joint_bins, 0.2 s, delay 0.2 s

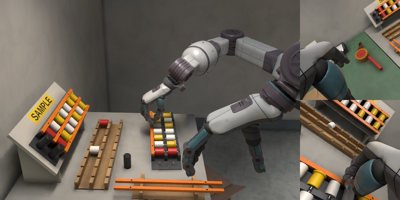R joints 133 67 -102 124 59 -65 62, 691 -261 75, 0 0 -100, 100 5 0, 0, tips 22 52 152, 33 64 154, 9 64 153. L joints 91 82 -16 130 88 -99 42, 520 398 335, 0 0 -100, -100 0 0, 119, tips 22 14 152, 30 -130 154, 6 -130 154. Torso joints 348. Base. Camera 654 929 726, 4 -91 -42, -100 -4 0

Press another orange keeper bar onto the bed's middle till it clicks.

128 128 128 128 128 128 128 0 128 125 130 128 129 129 129 129 129 127 129 128 128 129 129 128 255 128 128 128 128 128 128 128 128 128 128 128 128 128
